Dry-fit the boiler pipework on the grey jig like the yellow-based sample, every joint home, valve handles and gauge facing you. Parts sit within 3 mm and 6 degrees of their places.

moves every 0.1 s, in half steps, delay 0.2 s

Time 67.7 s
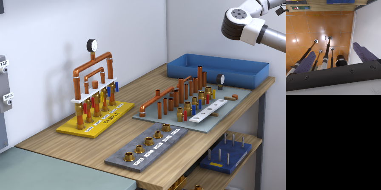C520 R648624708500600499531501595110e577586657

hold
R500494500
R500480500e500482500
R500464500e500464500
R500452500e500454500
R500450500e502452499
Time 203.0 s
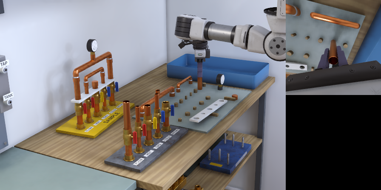C520 R558670772500600498509502600021e538594687

R493448480
R484446461
R474452435
R467458414
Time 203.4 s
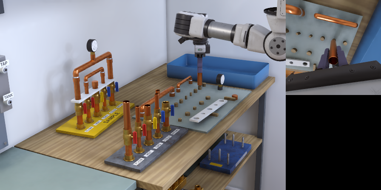C520 R557662769500600499509501600021e535588682

R462466403
R463472400
R461476398
R461478398
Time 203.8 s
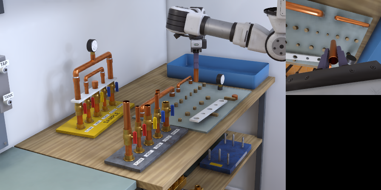C520 R550653751500600499509501600021e527581662

R461478398
R461480398
R460480400
R460480400
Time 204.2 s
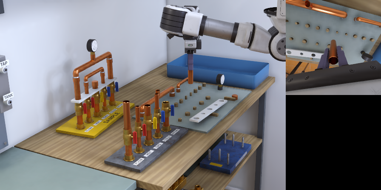C520 R542648729500600499509501600021e524577639

R461480401
R461480401
R460478400
R460478400
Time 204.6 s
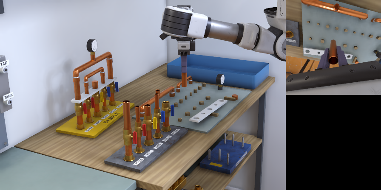C520 R534644707500600499509501600021e526574616

R460480400
R461480401
R461480401
R463482400
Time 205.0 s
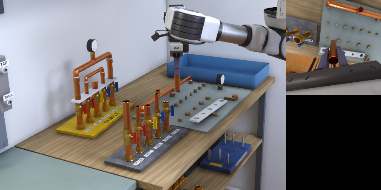C520 R525639685500600499509501600021e534573594

R462486405
R464490414
R476502439
R487512467
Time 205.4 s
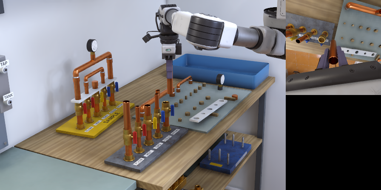C520 R517635662501600499509501600021e545574577

R495510488
hold
hold
R500510500
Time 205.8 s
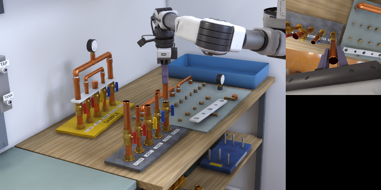C520 R515637658501600499509501600021e547576574

R500518500
R498520501
R500516500
R500514500
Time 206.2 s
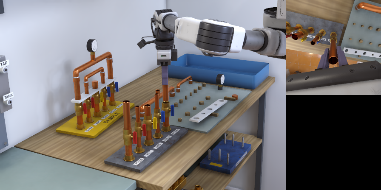C520 R515639658501600499509501600021e547577574

R500516500
R500520500
R500520500
R500512500501500502500
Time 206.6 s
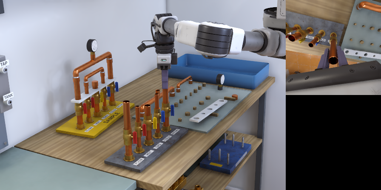C520 R515643658501600499509501600021e546579574

hold
hold
hold
R498506501500500500514
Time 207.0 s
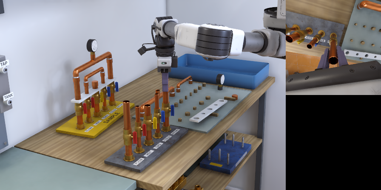C520 R515645658500600499509501600021e546579574

hold
hold
hold
hold
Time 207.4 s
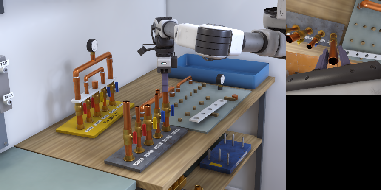C520 R515645658500600499509501600035e546580574

hold
R502486499
R502466499
R503442500500494500500
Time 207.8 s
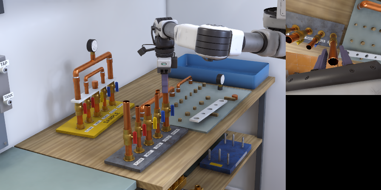C520 R515644658500600499509501600035e546579574

R504422505498486501500
R512420511498480501500
R525434523500478500500
R539466535500474500519
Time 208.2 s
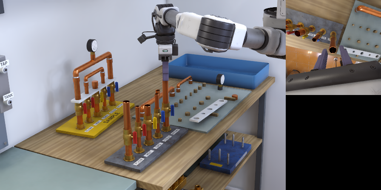C520 R517628659499600499498501600035e548571575

R552502547497472500500e474498531
R557530553498468501500e465514536
R557550553498464501500
R555560547498462501500
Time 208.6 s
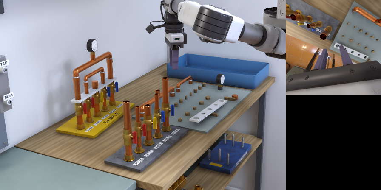C520 R526628668499600497479502598037e544569581

R554564546498464501500
R551564546500464503500
R550564544501462502500
R550564544501462502500
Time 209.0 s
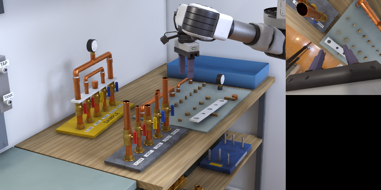C520 R538641679498600495453503588054e537568592

R551564546500462503500
R552568547500462503500
R555572547500462503500
R555572550500464503500
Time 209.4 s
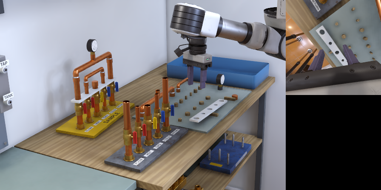C520 R550658690497600494428502569054e529571608

R554574549500466503500
R544568538500472503500
R527552524500482500500
R512532511
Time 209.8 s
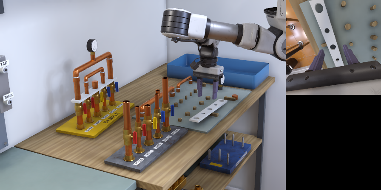C520 R559672699496600493415500553054e523579629

R505514503
R501502502501500502500
hold
hold
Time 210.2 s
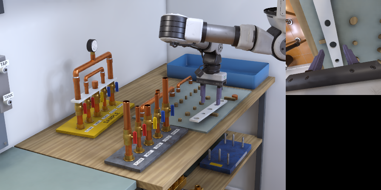C520 R561676700496600493413500550054e522582632

R499518498
R497534497
R497534497
R499524498
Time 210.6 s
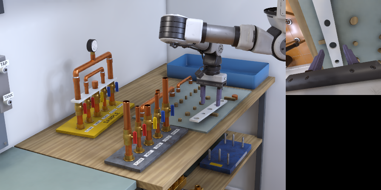C520 R561679700496600493413500550054e522584633

R499514498
hold
hold
R500500500500500500460
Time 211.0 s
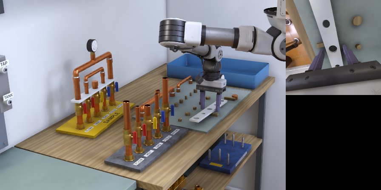C520 R561683700496600493413500550054e522586633

R500500500500500500460
R500500500500500500460
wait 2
R500500500500500500461
R500496500
R500480500
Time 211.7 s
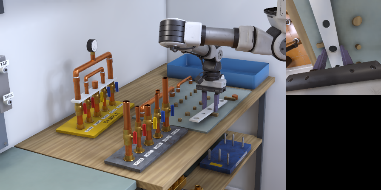C520 R561683700496600493413500550037e522587633

R500460500
R499434498e506466479
R497416497
R491404489
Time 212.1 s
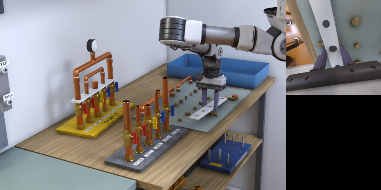C520 R560677700496600493413500550037e523582631

R484402482502500499500
R476404473
R468412464e519480422
R459422456502500499500e518510412
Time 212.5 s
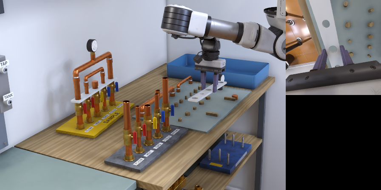C520 R558656697496600494413500550037e527570619

R450430446e526508405
R442442437
R438452432502500499500
R432462429
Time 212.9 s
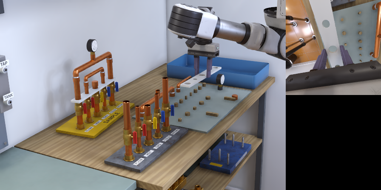C520 R547638684497600495413500550037e533570599

R430470426
R430474426501500502500
R431474425503500500500
R431472425
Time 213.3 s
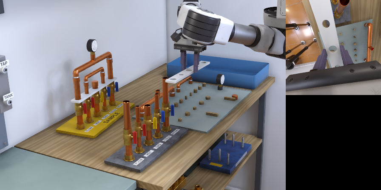C520 R535632670498600496414500550037e543572581

R431472425e546498452
R428474425500500500500e542494460
R430476423e538496467
R430482423502500499500
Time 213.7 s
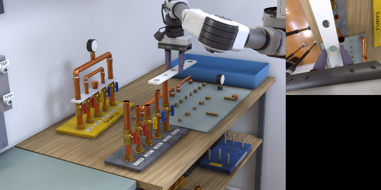C520 R518625652499600498414500550037e553573570

R430490423
R436508434
R450524446
R471534467
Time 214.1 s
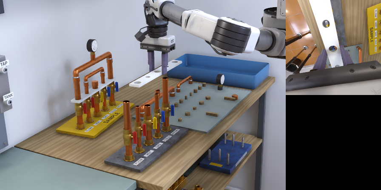C520 R504624635500600500414500551037e558576565

R488536486501500502500
R496524498
hold
hold
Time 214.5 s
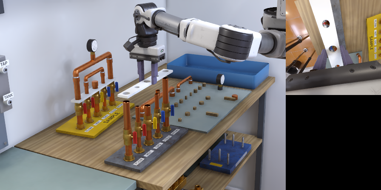C520 R500630631500600500414500551037e558580563

R500498500
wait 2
R500506500
R502512499
R502514499
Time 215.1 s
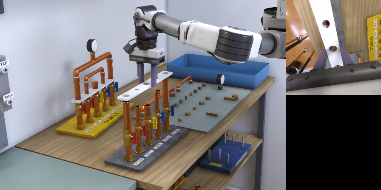C520 R500631631500600500414500550037e558580563

R500512500
R500510500
R500508500
R500504500
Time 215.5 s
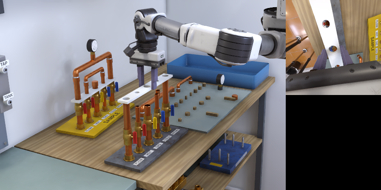C520 R500634631500600500414500550037e558581563

hold
hold
R500514500
R500528500
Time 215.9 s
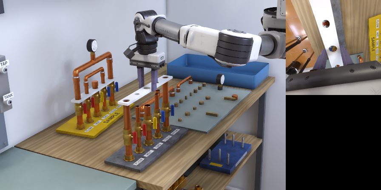C520 R500634631500600500414500550037e558582563

R500534500
R500532500
R500524500
R500520500
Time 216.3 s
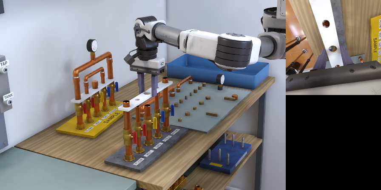C520 R500641631500600500414500550037e558585562

R500520500
R500524500
R500524500
R500522500
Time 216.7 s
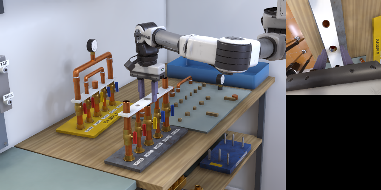C520 R500646631500600500414500550037e558587562

R500524500
R500532500
R500538500
R500538500
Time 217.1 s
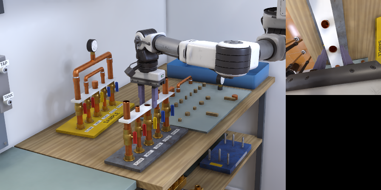C520 R500651631500600500414500550037e558590562

R500524500
R500508500
hold
hold
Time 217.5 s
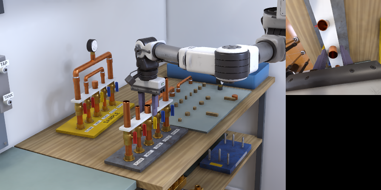C520 R500657631500600500414500550037e557592562

R500504500500500500514
hold
hold
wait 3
R500484500
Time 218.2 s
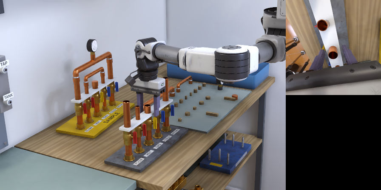C520 R500657631500600500414500550051e557593562

R500460500
R501432502
R505408506
R511396512
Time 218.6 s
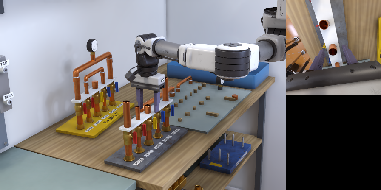C520 R500646631499600500414499550051e558588562

R517396520
R525408529
R534426539
R544452550500500500489
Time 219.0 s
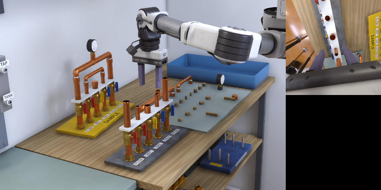C520 R504625636499600500414499550051e558577564

R552476556
R558500563
R563522572
R566536575
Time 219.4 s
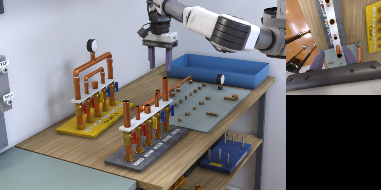C520 R514621647499600500414499550043e556572568

R569544575500500497500
R569548575
R569548575
R569548575
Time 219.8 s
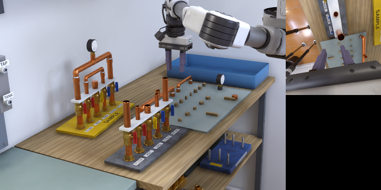C520 R528630663499600499414500550040e547571576

R567546574
R567546574
R567546574
R569548575
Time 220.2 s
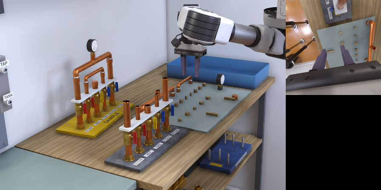C520 R544641682499600499414500550040e536571591

R567548577
R567546577e460522612
R567546574
R567546574
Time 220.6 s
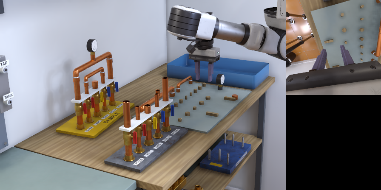C520 R557651696499600499414500550040e527574614

R566546575500500500500
R567546577
R566546575
R567546574
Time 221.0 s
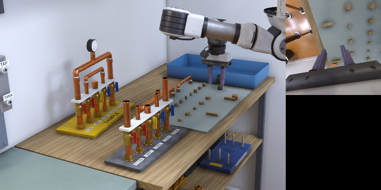C520 R573662715499600499414500550040e523579641

R567548574
R565548574
R561548569
R548544554
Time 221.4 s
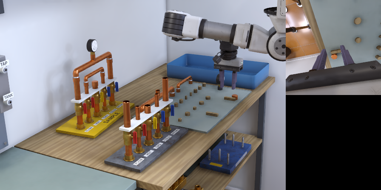C520 R585671729499600499414500550040e528587666

R528538532
R512526514
hold
hold
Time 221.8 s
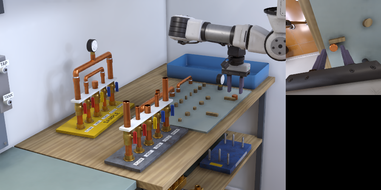C520 R593680737499600499414499550040e532593677

hold
hold
R497522500
R494540500499500498460
R497530500
